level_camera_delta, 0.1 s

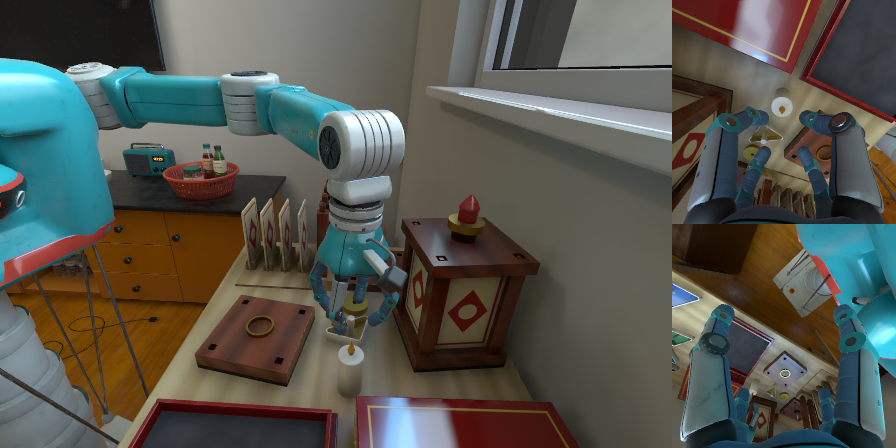R -376 85 254, 0 100 0, 25 0 97, 126, tips 0 -73 123, 72 0 123, 0 72 123, -72 0 123. L 25 280 327, 0 100 0, -40 0 -92, 49, tips 0 31 123, 31 0 123, 0 -31 123, -31 0 123. Base. Camera 427, 1 43 90, 100 -2 0

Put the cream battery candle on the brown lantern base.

R500500500 L501535497500506500500t500500499i500500500m500500500r500500500
